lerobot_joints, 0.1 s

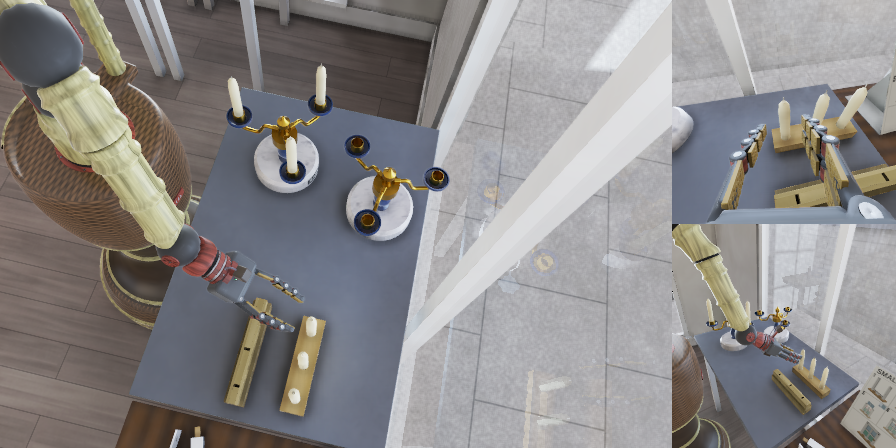R joints 28 -2 63 98 140 36 17, 613 -185 144, 81 0 -58, 0 -100 0, 57. Torso joints 247. Camera 762 -411 1247, -11 38 -92, 92 39 5
{"j1.pos": 27.5, "j2.pos": -2.0, "j3.pos": 62.5, "j4.pos": 97.6, "j5.pos": 140.1, "j6.pos": 36.1, "j7.pos": 16.8, "grip.pos": 43, "t1.pos": 246.7}

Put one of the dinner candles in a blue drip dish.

{"j1.pos": 26.8, "j2.pos": -0.1, "j3.pos": 62.8, "j4.pos": 95.4, "j5.pos": 141.0, "j6.pos": 35.9, "j7.pos": 16.5, "grip.pos": 43, "t1.pos": 246.6}
